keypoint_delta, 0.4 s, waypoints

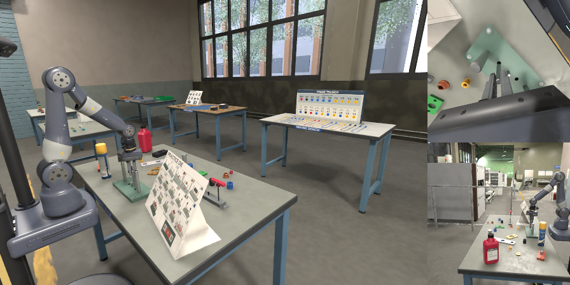R -433 467 1075, 0 100 0, -98 0 -20, 11. Base. Camera 580, -1 29 96, 100 4 0

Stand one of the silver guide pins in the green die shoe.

R500513500496501498505501500 B500500500
